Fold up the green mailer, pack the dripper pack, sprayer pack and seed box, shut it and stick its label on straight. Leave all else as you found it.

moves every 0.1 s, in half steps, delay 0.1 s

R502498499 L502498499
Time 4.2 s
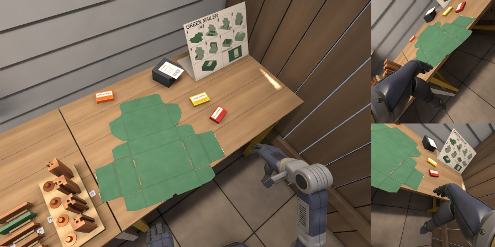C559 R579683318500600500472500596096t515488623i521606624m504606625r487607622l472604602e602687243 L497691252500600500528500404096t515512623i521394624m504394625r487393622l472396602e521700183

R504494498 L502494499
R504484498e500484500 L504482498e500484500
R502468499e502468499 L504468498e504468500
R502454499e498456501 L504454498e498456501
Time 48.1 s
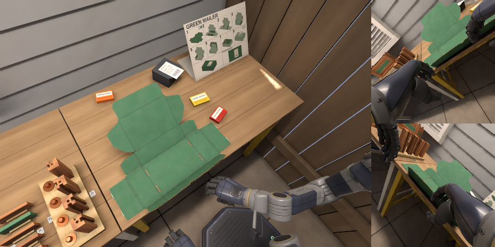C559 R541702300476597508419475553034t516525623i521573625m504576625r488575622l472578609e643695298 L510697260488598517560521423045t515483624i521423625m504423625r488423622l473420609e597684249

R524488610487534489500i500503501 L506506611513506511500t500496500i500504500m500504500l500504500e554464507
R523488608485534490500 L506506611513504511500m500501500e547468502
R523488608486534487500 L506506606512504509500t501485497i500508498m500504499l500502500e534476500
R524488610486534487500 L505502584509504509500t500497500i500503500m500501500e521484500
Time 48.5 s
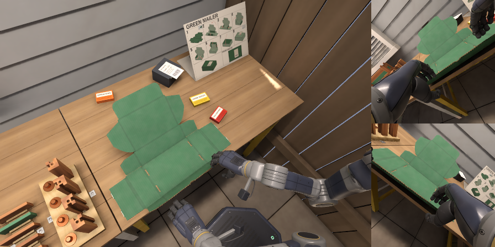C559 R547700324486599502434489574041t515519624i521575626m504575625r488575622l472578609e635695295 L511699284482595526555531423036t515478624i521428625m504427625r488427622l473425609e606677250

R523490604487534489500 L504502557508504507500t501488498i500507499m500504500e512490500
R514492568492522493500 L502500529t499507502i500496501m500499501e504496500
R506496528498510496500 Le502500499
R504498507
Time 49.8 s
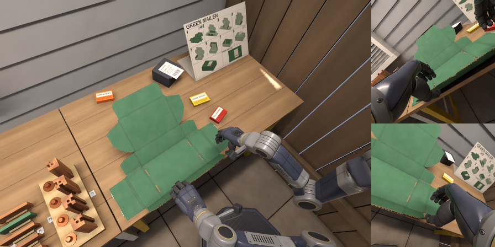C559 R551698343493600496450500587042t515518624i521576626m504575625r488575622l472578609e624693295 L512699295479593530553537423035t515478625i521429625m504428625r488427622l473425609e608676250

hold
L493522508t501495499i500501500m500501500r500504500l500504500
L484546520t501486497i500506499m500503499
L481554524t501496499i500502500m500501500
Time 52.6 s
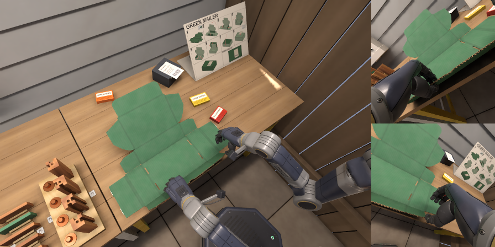C559 R551698343493600496450500587042t515518624i521576626m504575625r488575622l472578609e624693295 L504714305490598515555518419000t515462624i521447626m504447624r487449623l472449610e575694225

L493498508466500475500t503471487i498516493m500505497r501506497
L493498508466500475500t503473488r501507496
L491498509467500477500
R502502499 L495500507474498482500i503516493
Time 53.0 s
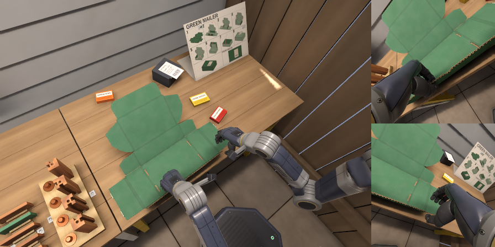C559 R550698343493600496450500587042t515518624i521576626m504575625r488575622l472578609e624693295 L503714306507599489556487418000t514461624i517448625m504448623r487450622l472450610e541692225

R500506500 L497506504485498490500
R498524501 L503508501
R496550505 L506508499
R492564507
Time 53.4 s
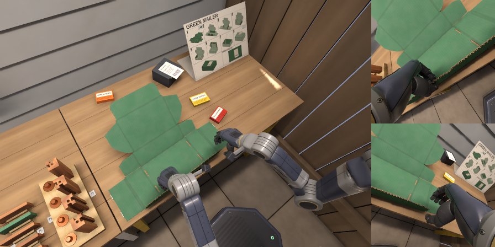C559 R550704343493600496450500587042t515518624i521576626m504575625r488575622l472578609e628694295 L502714306512598483556479420000t515461624i521448625m504448623r487450622l472450610e535690228

R490568510
R479552520500498500500
R460524540500492500500
R442502543501476502500
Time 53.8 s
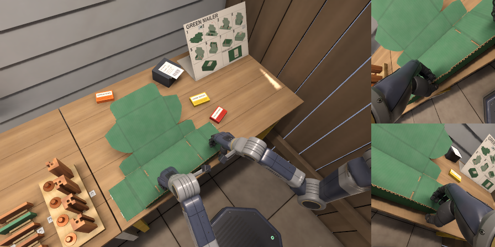C559 R544715348493600495448500585042t515518624i521576626m504575625r488575622l472578609e626694296 L502714307511598483556479420000t515461624i521448625m504448623r487450622l472450610e535690228

R430498531501458502500
R427498508501444502500t501502500 L506508499t502473488m501503499
R426498486501432502500
R431498465501426502500t501503500
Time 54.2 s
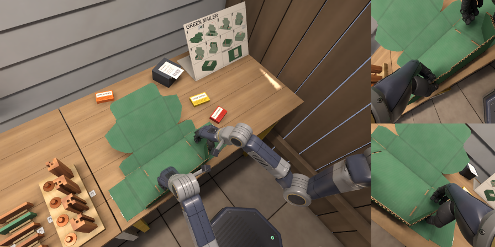C559 R528715351496600493418501557043t514517624i521576626m504575625r488575622l472578609e613690300 L502714307511598483556479420000t515461624i521448625m504448623r487450622l472450610e535690228

R441498450501422502500
R454498436500424500500t502503500e460480515
R468498429500430500500e467484507
R483498427499442503500t502503500
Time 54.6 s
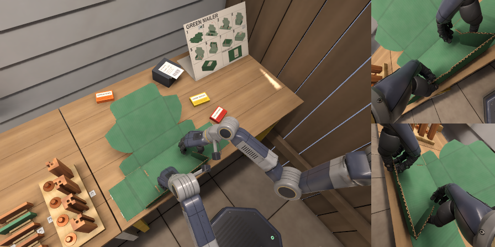C559 R517715338500600492400501504042t515518624i521576626m504575625r488575622l472578609e604686303 L502714307511598483556479420000t515461624i521448625m505448623r487450622l472450610e535690228

R498498433499460503500
R504500452500476500500
R506500478
Rt501500500
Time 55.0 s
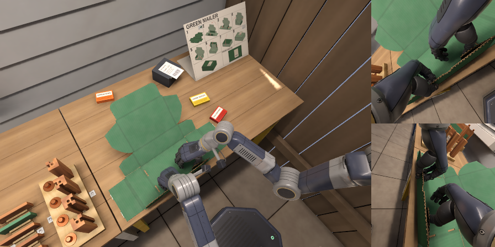C559 R517714328502600492401500483040t515520624i521576626m504575625r488575622l472578609e604686303 L502714306511598483556479420000t515461624i521448625m505448624r487450622l472450610e535690228

hold
hold
Rt501499501
Rt501498501
R504500503t501498500
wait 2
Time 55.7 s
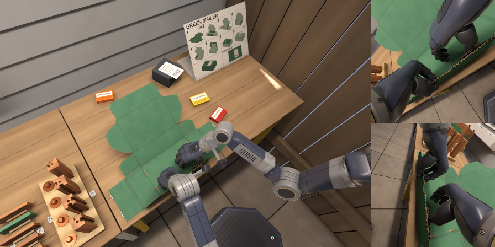C559 R517715328502600492401500483041t516519625i521576626m504575625r488575622l472578609e605686303 L502714306511598483556479420000t515461624i521448625m505448624r487450622l472450610e535690228

hold
R500494509500506500500t500498500 Lm500503499r502507497
R501486522500514500500
R503470544501532502500
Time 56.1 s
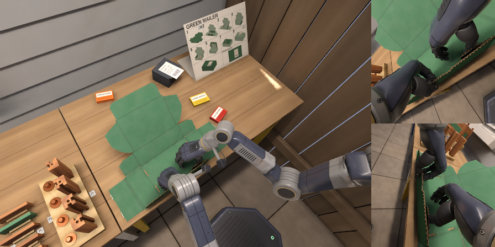C559 R517713330501600491401500488042t515518624i521576626m504575625r488575622l472578609e604686303 L502714307511598483556479420000t515461624i521448625m504448624r487451622l472450610e535690228

R506454561500546500500
R514442563500552500500
R521436559501554502500t500501500
R519448567500550504500
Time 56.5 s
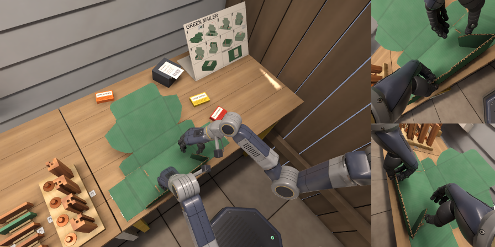C559 R519702343497600492403500526042t515517624i521576626m504575625r488575622l472578609e603685303 L502714307511598483556479420000t515461624i521448625m504448624r487451622l472450610e535690228

R508462582500546509500
R498480597502544512500
R492492607504542516500
R489496609505540518500e481484515
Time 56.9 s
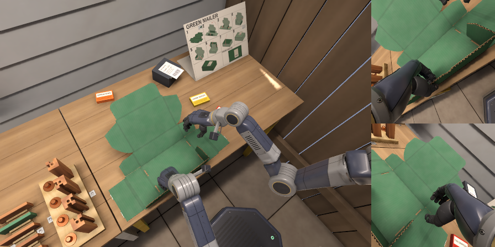C559 R519696364486599495418491557042t516518624i521576626m504575625r488575622l472578609e600683307 L502714307511598483556479420000t515461624i521448625m504448624r487451622l472450610e535690228

R489496609505540518500
R489498609505540518500
R489504602505538518500
R489530568505528513500
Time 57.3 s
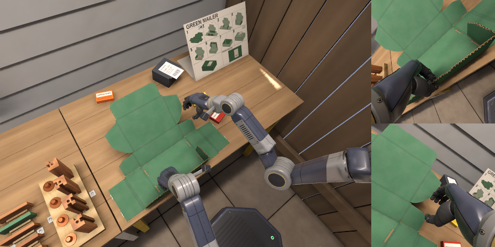C559 R516696388473596504441480578042t516518624i521576626m504575625r488575622l472578609e595678311 L502714307511598483556479420000t515461624i521448625m504448624r487451622l472450610e535690228

R491558525504516507500
R504564486502508504500
R517556461
R526550452
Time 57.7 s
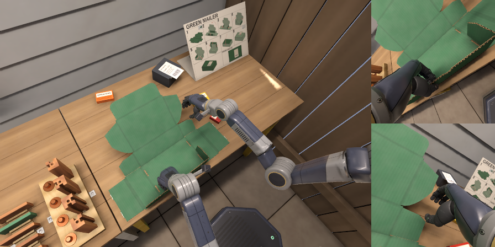C559 R516709388471595508448477582042t516518624i521576626m504575625r488575622l472578609e599682308 L502714307511598483556479420000t515461624i521448625m504448624r487451622l472450610e535690228

R529546452
R532532450 Lt501473488r502508496
R536514449500498500500
R542504443501488502500
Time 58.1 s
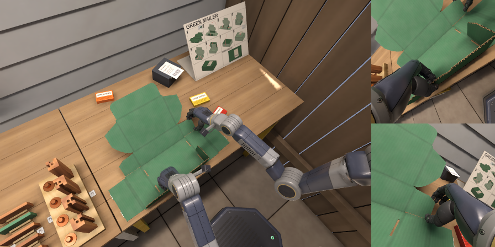C559 R523715377470595508448476582042t516518624i521577626m504575625r488575622l472578609e611689301 L502714307511598483556479420000t515461624i521448625m504448624r488451622l472450610e535690228

R540500435504476503500i500498500
R522490431504458503500
R495480432504446503500i500496499
R464482447501444502500
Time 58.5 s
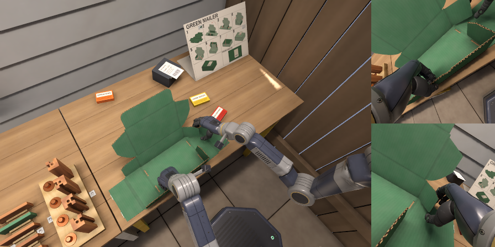C559 R527713363467594502427473563041t516518624i521575626m504575625r488575622l472578609e623693300 L502714307511598483556479420000t515461624i521448625m504448624r488451622l472450610e535690228

R440488462500450500500
R430502477500478500500i501500500e444482510
R430518484498510501500e454484491
R441522491498536501500
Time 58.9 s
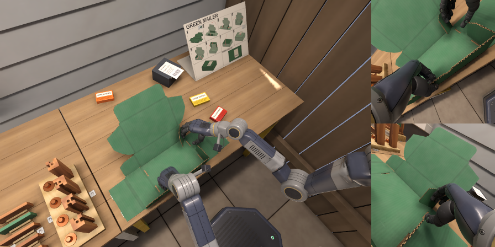C559 R513714357467594496418473550040t516518624i521573625m504575625r488575622l472578609e613690302 L502714307511598483556479420000t515461624i521448625m504448624r488451622l472450610e535690228

R456514499501548502500i500502501
R475506500503532501500
R494498501i500503501
R513488502501496502500i500502500
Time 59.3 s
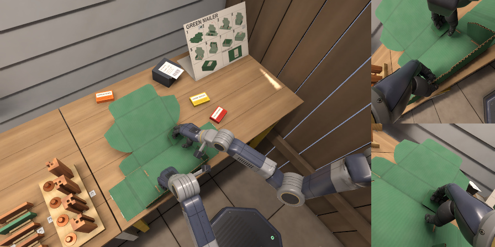C559 R506716357467594504431473567041t516518624i521574626m504575625r488575622l472578609e608688298 L502714307511598483556479420000t515461624i521448625m504448624r488451622l472450610e535690228

R526476502501484502500i500502500
R539456501500474500500
R548436501500470500500
R549424503500480500500
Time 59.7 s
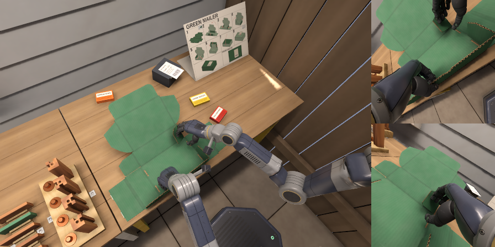C559 R514707357466594499421472554042t516518624i521576626m504575625r488575622l472578609e612690301 L502714307511598483556479420000t515461624i521448625m504448624r488451622l472450610e535690228

R543420504i500499500
R537428505
R531442506
R518466504
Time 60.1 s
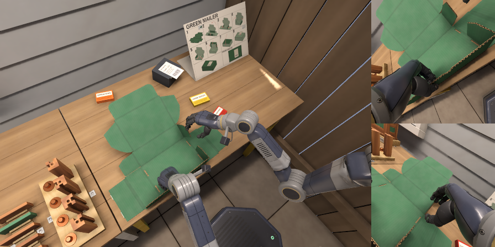C559 R522691357466594498419472552041t516518624i521575626m504575625r488575622l472578609e612689303 L502714307511598483556479420000t515461624i521448625m504448624r488451622l472450610e535690228

hold
hold
hold
R503500501
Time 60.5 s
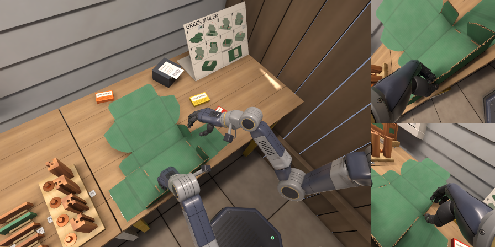C559 R522690358466594497419472552041t516518624i521575626m504575625r488575622l472578609e611689303 L502714307511598483556479420000t515461624i521448625m504448624r488451622l472450610e535690228

R511500499502502499500t499496500i500504500m500505501r500504500l500504500
R548506488511520499500t499492500i500508500m500509501r500509500l501506500
R586510474522538499500m500508500r500508500
R605510468530544500500t500495500l500504500 L506508499499500498500
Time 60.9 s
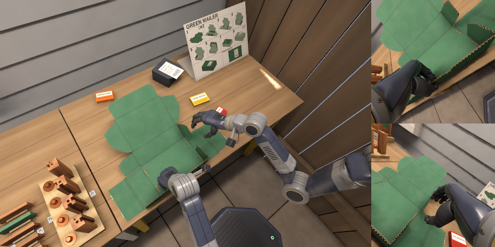C559 R532692355468594510427468561055t515512625i521582626m504582626r488583622l473583609e623693298 L502714307512598483556479420000t515461624i521448625m504448624r488451622l472450610e535690228

R605514470530546500500
R587532484529546503500 L506508499
R572552497528546510500l500501500 L504506500498500496500
R559570504528546514500 L500496504491500491500
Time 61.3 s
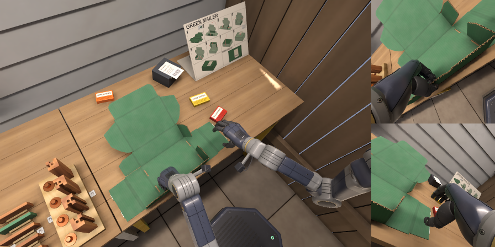C559 R552698353474588541452452573058t515510625i521583626m504584625r488584622l472586609e650695298 L502714307512598482556478420000t515461624i521448625m504448624r488451622l472450610e534689228

R549578507527542515500 L496482509483502486500
R531574506519526510500 L491470512481500485500
R513566502509510504500 L491466512480500484500
R503542505 L492470511482500485500
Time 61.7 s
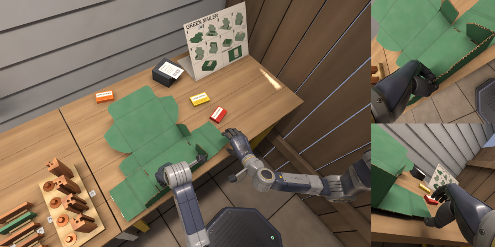C559 R559713355477578558472438573058t515510625i521583626m504584625r488584622l472586609e657693301 L501708309523592469552461424000t515461624i521448625m504448624r488451622l472450610e522682236

R497516515499502498500 L496476509487500489500
R489502534 L499486503493500495500t501474488i499515493m500502499r501507496
R483498548 L500494500
R480498554
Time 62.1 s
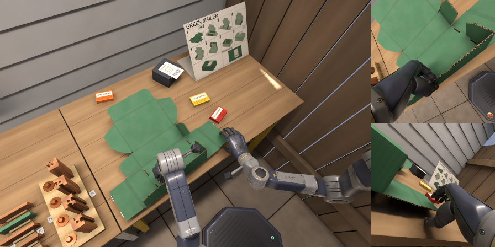C559 R556716362479579558472439574058t515510625i521583626m504584625r488584622l472586609e653694299 L500705310527589463550454427000t516461624i522448625m504448624r488451622l472450610e517678241

R480498552 L504502498t500474489i498514494
R489500531 L506516494507500505500
L509528488516500512500
R502496499 L512532484518500515500i498516493r501505497
